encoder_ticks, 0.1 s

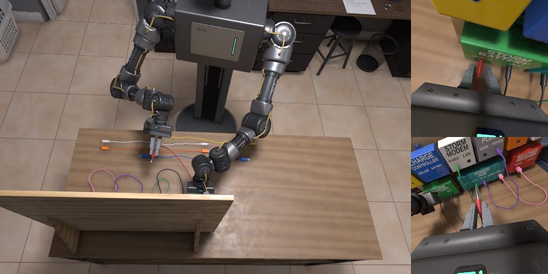R joints 32 25 -45 125 5 -92 45, 580 -167 202, 82 0 -58, 0 -100 0, 12. L joints 51 0 -46 58 -24 -72 75, 734 60 65, 57 10 -81, 17 -99 0, 26. Torso joints 769. Base. Camera 1015 55 1261, -46 -2 -89, -18 98 7
2415,2333,1533,3472,2107,1001,2563,12,2633,2044,1527,2709,1773,1224,2904,26,769,0,0,2048

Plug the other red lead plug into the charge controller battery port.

2428,2272,1546,3423,2113,993,2518,0,2593,2093,1530,2872,1749,1143,2940,26,769,0,0,2048
